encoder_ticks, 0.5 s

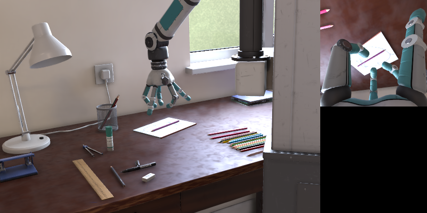R joints -60 62 70 -2 51 -4, 392 559 108, 0 -5 -100, 43 90 -4, 43, tips 0 -30 132, 107 -35 135, 18 24 132, -17 24 133, -111 -36 131. Torso joints 750. Camera -1022 94 504, 92 31 -26, 31 -95 -4
1368,2749,2844,2028,2624,2005,43,0,-30,132,107,-35,135,18,24,132,-17,24,133,-111,-36,131,750

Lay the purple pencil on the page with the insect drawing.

1366,2554,3104,2042,2535,1998,47,0,-31,132,113,-36,129,18,25,132,-18,25,133,-111,-37,130,750
